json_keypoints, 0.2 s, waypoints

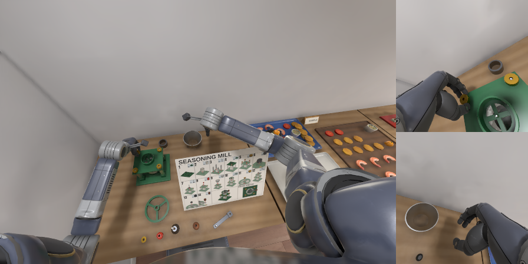R 524 -139 223, 0 0 -100, 93 -37 0, 32, tips 15 23 124, 24 70 125, 6 70 126, -10 40 66, -21 39 59. L 510 251 137, 0 0 -100, -99 -15 0, 17, tips 15 -30 125, 24 -62 126, 6 -63 125, -10 -40 60, -21 -40 55. Base. Camera 108 -12 762, 61 -10 -79, -17 -99 0
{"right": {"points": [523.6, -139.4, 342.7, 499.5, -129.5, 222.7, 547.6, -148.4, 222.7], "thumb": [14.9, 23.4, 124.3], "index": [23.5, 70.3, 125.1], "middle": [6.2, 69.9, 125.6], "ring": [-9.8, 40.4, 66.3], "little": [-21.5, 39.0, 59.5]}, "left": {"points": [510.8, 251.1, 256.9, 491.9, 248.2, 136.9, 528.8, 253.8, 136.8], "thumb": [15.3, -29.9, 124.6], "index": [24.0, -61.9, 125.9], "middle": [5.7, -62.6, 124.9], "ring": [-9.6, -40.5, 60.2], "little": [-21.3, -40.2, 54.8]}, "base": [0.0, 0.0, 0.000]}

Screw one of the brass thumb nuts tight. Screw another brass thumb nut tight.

{"right": {"points": [523.9, -139.5, 342.7, 499.8, -129.7, 222.8, 547.7, -148.5, 222.6], "thumb": [15.0, 23.2, 124.3], "index": [24.0, 70.8, 125.4], "middle": [6.3, 69.8, 125.6], "ring": [-9.8, 40.4, 65.8], "little": [-21.2, 39.1, 59.0]}, "left": {"points": [510.9, 251.4, 257.2, 500.2, 254.4, 137.2, 521.5, 248.2, 137.2], "thumb": [16.8, -47.8, 119.6], "index": [22.4, -52.0, 122.9], "middle": [5.7, -56.2, 122.1], "ring": [-9.6, -40.5, 58.5], "little": [-21.1, -40.7, 53.5]}}
